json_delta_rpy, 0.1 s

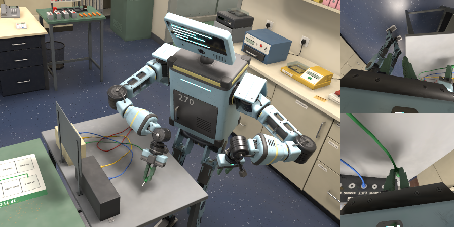R 491 14 69, 50 7 -86, -19 98 -3, 13. L 325 302 166, -22 -25 -94, 74 -67 0, 29. Base. Camera 1479 649 1196, -73 -41 -54, -55 83 11

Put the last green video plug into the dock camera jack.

{"right": {"position": {"x": 12.3, "y": -2.4, "z": 2.2}, "rotation": {"roll": 0.1, "pitch": -0.3, "yaw": -4.0}, "grip": 0.00}}
